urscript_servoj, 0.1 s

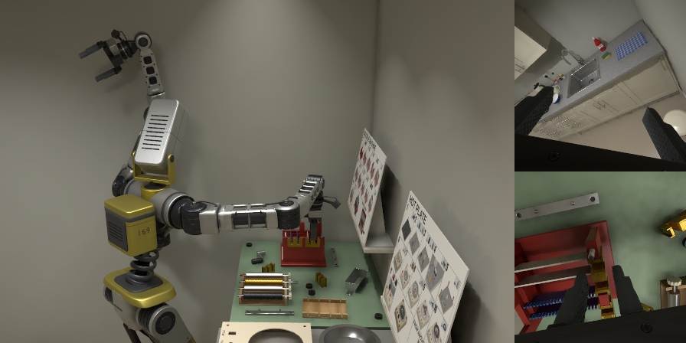R joints 94 51 -90 77 -87 94 70, 518 -326 990, 0 1 -100, -69 -72 -1, 30. L joints 150 -9 11 42 15 104 119, -21 277 1624, -78 47 -42, 59 31 -75, 110. Torso joints 407. Base. Camera -906 -1544 1806, 65 70 -29, 73 -68 -1
servoj([1.6472, 0.8865, -1.5654, 1.3514, -1.5236, 1.6407, 1.2303]) # right
rq_move(185) # right
servoj([2.6192, -0.1536, 0.1933, 0.7409, 0.2593, 1.8198, 2.0832]) # left
rq_move(0) # left
set_torso([0.407])
set_base([0.000, 0.000, 0.0000])

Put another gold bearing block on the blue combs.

servoj([1.6762, 0.9147, -1.5516, 1.3677, -1.5182, 1.6842, 1.0691]) # right
servoj([2.6199, -0.1538, 0.1933, 0.7398, 0.2592, 1.8204, 2.0830]) # left
set_base([0.000, 0.000, -0.0002])
